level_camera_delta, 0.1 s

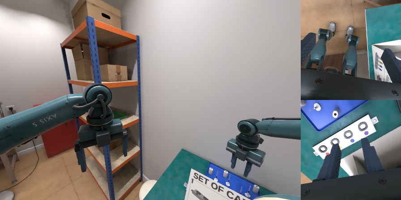R 399 410 361, 0 100 0, 53 -1 -85, 35. L -142 261 267, 0 100 0, 88 0 47, 110. Base. Camera 632, 0 24 97, 100 0 0

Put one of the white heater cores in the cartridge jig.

R531541511501527500500 L500500500 B500500500
